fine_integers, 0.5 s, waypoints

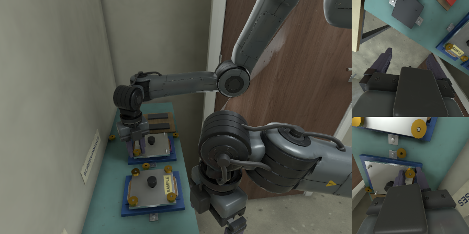R 435 -408 51, 0 0 -100, 100 -3 0, 33. L 390 -42 129, 0 0 -100, 0 -100 0, 94. Base. Camera 557 123 517, -40 -75 -53, -88 47 -1
43528,-40790,5095,-22531,-21851,44,3255,39003,-4243,12926,31408,0,7,9400,0,0,0

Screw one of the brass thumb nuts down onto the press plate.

43476,-40706,5085,-8112,-30332,-6,3255,38996,-4156,12918,31416,1,0,9400,-13,-7,-2
